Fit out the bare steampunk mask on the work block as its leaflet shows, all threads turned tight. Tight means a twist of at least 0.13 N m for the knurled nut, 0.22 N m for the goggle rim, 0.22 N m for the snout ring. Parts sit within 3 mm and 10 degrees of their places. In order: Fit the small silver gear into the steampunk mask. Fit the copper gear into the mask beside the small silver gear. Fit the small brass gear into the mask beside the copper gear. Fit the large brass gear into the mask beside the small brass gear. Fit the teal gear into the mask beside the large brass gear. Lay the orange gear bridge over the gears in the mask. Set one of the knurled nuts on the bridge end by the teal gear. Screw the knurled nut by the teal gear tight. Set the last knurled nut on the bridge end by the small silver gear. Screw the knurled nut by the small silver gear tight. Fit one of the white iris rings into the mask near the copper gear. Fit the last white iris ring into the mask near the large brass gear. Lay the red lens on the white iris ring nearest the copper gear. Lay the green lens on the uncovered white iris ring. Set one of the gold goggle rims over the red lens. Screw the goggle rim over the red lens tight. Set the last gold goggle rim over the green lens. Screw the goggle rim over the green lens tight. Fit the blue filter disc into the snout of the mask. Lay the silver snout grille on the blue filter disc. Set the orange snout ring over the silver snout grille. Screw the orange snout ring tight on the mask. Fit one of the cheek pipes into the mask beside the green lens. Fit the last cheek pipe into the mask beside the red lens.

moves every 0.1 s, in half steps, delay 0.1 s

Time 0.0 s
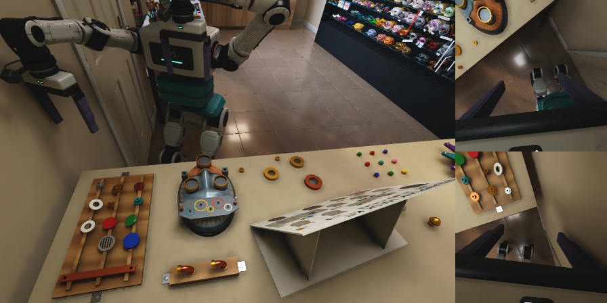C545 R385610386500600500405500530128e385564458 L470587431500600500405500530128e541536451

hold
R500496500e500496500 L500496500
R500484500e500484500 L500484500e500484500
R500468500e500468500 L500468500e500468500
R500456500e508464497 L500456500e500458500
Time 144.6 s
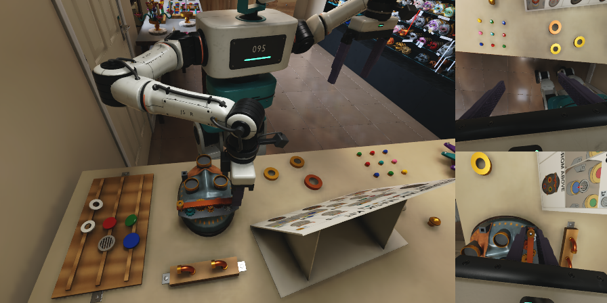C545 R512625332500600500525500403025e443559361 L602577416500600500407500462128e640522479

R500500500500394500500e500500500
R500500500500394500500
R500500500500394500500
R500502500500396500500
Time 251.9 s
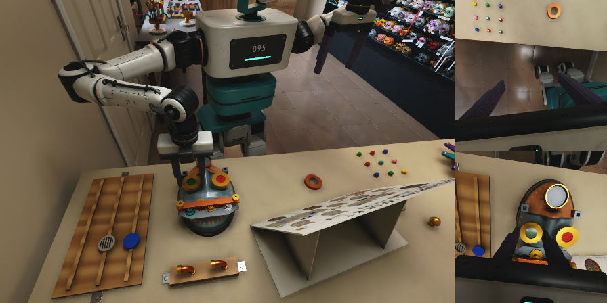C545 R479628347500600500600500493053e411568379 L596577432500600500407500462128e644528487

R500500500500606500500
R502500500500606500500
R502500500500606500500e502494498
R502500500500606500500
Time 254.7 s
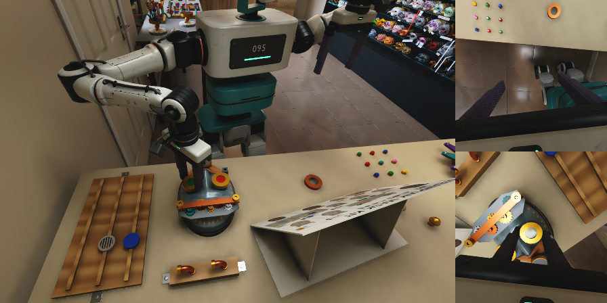C545 R479629347500600500429500571053e411568379 L596577432500600500407500462128e644528487

R500500500500536500500
R500500500500534500500
R500500500500538500500
R500500500500564500500
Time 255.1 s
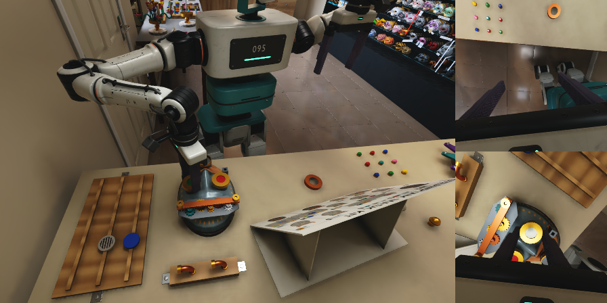C545 R479629347500600500452500588053e411567379 L596577432500600500407500462128e644528487

R500500500500588500510
R500500500500576500508
R500500500500550500500
R500500500500526500500
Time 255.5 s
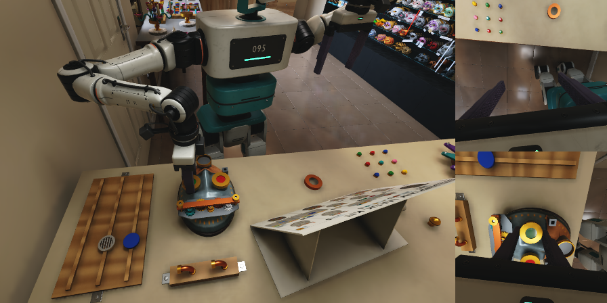C545 R479629347500600500504500600056e411568379 L596577432500600500407500462128e644528487

hold
hold
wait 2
R500500500500474500500
R500500500500446500500
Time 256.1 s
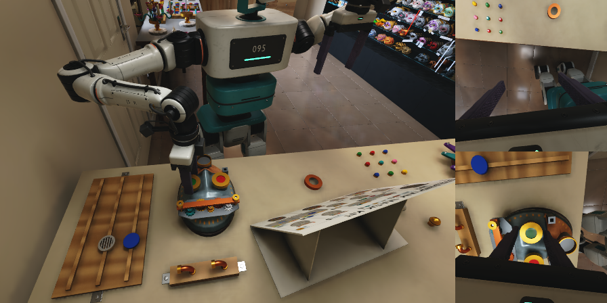C545 R479629347500600500505500600061e411568379 L596577432500600500407500462128e644528487

R500500500500422500500
R500500500500404500500e502494498
R500500500500396500500
R500500500500394500500
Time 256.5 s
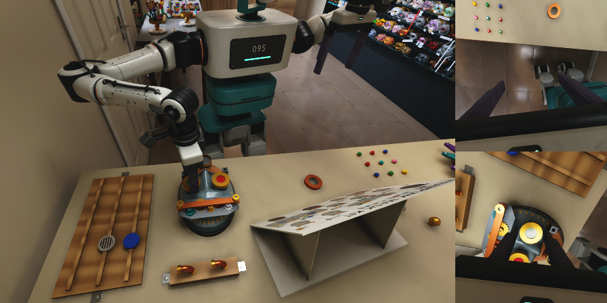C545 R479629347500600500444500583061e411567379 L596577432500600500407500462128e644528487

R500500500500394500500
R500500500500394500500
R500500500500394500500
R500500500500394500500e498494500
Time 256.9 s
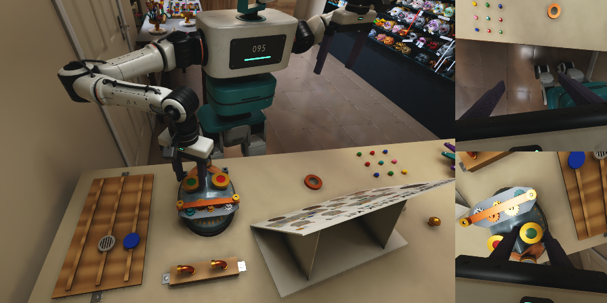C545 R479629347500600500401500516061e411568379 L596577432500600500407500462128e644528487

R500500500500394500500
R500500500500394500500
R500500500500394500500
R500500500500394500500
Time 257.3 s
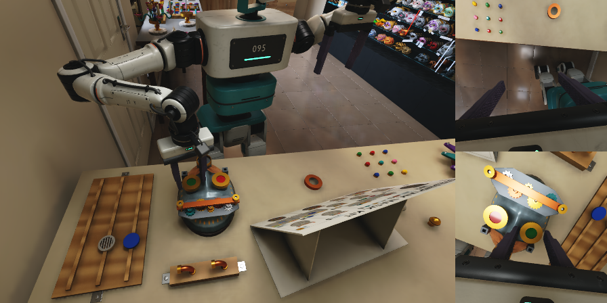C545 R479629347500600500421500439061e411568379 L596577432500600500407500462128e644528487

R500500500500394500500
R500500500500394500500e498494500
R500500500500394500500
R500500500500394500500
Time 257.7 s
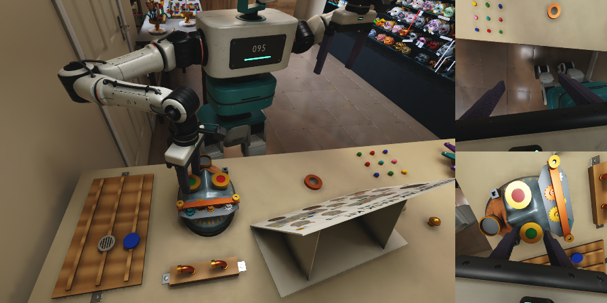C545 R479629347500600500490500400061e411567379 L596577432500600500407500462128e644528487

R500500500500394498500
R500500500500398498485
R500500500500422500500
R500500500498450500500
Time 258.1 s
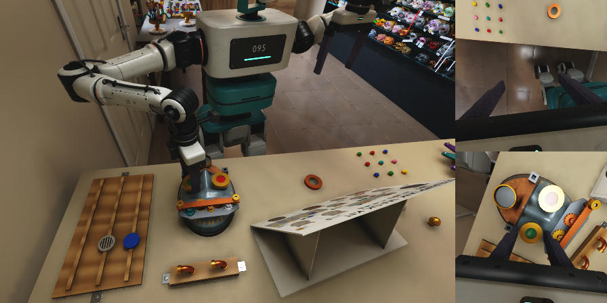C545 R479629347500600500563500422061e411568379 L596577432500600500407500462128e644528487

R500500500498474500500
R500500500500492500500
hold
R500500500500502500490
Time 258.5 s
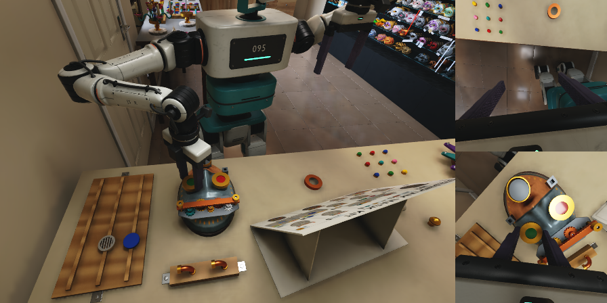C545 R479629347500600500575500434053e411568379 L596577432500600500407500462128e644528487

hold
R500500500500500500500
hold
hold
R500500500500526500500
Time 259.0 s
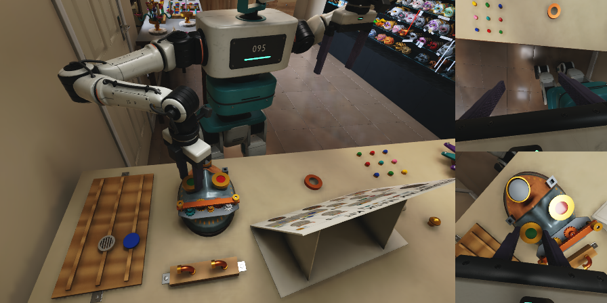C545 R479629347500600500575500434053e411568379 L596577432500600500407500462128e644528487

R500500500500554500500e502492498
R500500500500576500500
R500500500500592500500
R500500500500600500500
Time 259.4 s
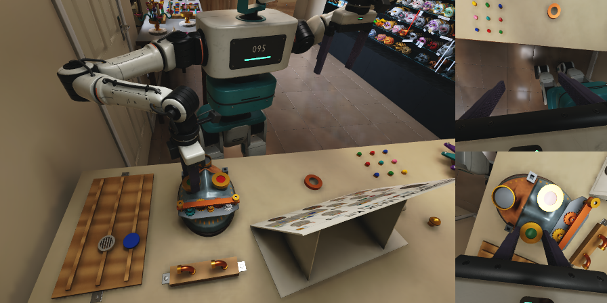C545 R479629347500600500529500404053e411568379 L596577432500600500407500462128e644528487

R500500500500602500500
R500500500500602500500
R500500500500602500500e498494500
R500500500500602500500
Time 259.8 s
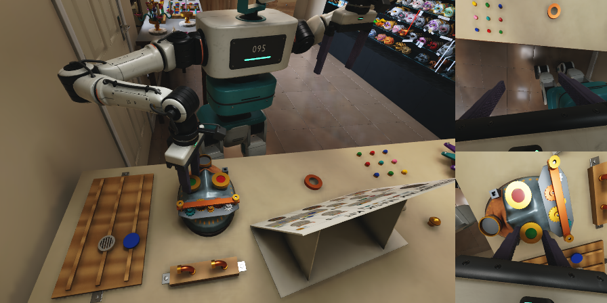C545 R479629347500600500453500412053e411567379 L596577432500600500407500462128e644528487

R500500500500602500500
R500500500500604500500
R500500500500600500500
R500500500500578500500
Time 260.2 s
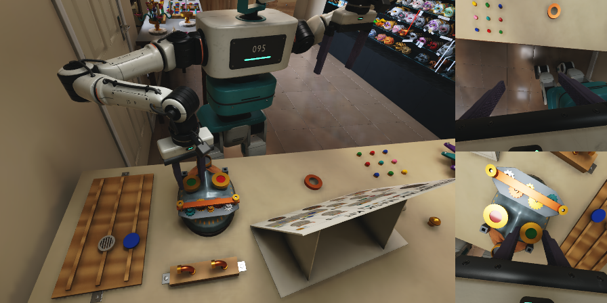C545 R479629347500600500404500471053e411568379 L596577432500600500407500462128e644528487

R500500500500556500500
R500500500500546500500
R500500500500544500500
R500500500500546500500e498492500
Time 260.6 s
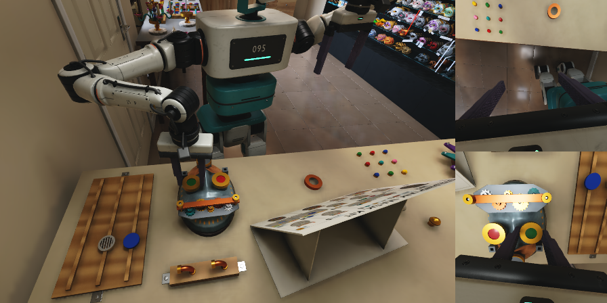C545 R479629347500600500400500509053e411568379 L596577432500600500407500462128e644528487

R500500500500546500500
R502500500500546500500
R500500500500486500500
hold
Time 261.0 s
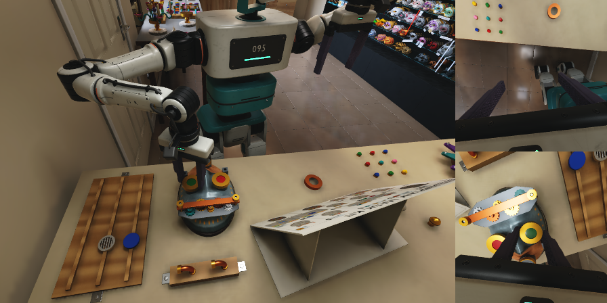C545 R479629347500600500403500526054e411567379 L596577432500600500407500462128e644528487

hold
hold
hold
R500500500500526500500
R500500500500554500500
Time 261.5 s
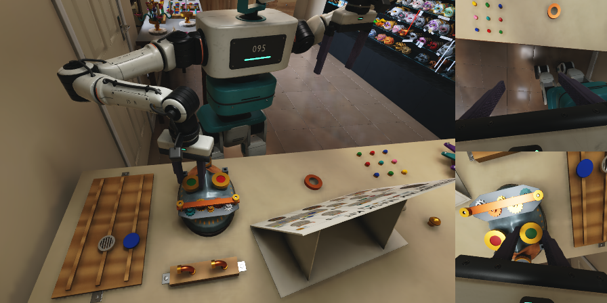C545 R479629347500600500404500528054e411568379 L596577432500600500407500462128e644528487

R500500500500564500500
R500500500500564500500
R500500500500566500500
R500500500500562500500
